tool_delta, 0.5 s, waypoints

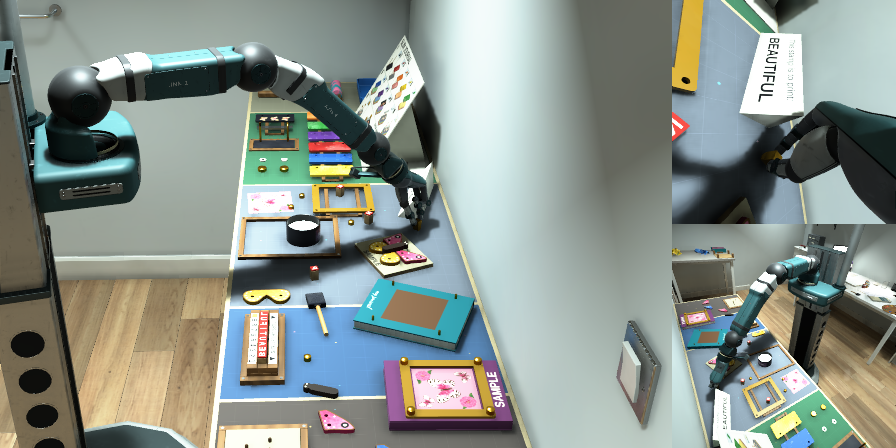R 207 986 1813, 22 95 -22, 69 1 73, 3, tips 15 33 125, 16 58 127, 7 44 70. Base. Camera 1017, 1 48 87, 100 -1 0

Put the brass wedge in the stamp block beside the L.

R506481425500500501497t500505499i501494499m500500500 B500500501
